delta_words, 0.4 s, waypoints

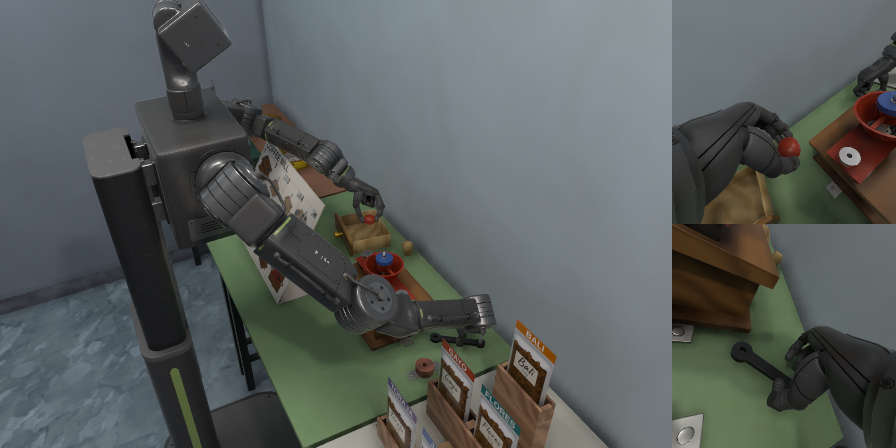R 251 1037 988, -10 99 2, 22 0 98, 17, tips 14 18 90, 14 61 92, 6 36 62, -8 34 56, -18 33 50. L 49 866 1263, 8 93 -37, -98 0 -20, 23, tips 12 -20 104, 20 -56 105, 5 -57 105, -9 -36 47, -18 -35 43. Base. Camera 1058, -3 57 82, 100 5 0

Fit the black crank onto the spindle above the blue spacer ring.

R down 24 tipaway 0 open 1t500500500i500500500m500501499r500500500l500500500 L right 0 close 15t500492499i499504499m501505498r500500500l500500500 B500500500
